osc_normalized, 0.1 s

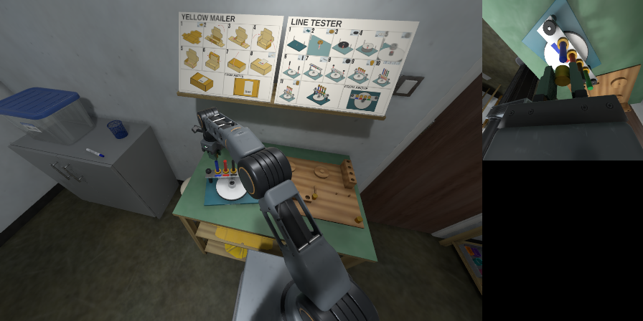R 504 414 227, -1 0 -100, 98 -22 -1, 24. Base. Camera 17 184 774, 65 15 -74, 22 -98 0

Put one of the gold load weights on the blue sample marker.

[0.006, 0.004, -0.015, 0.000, 0.000, 0.000, 0.54, 0.000, 0.000, 0.000]
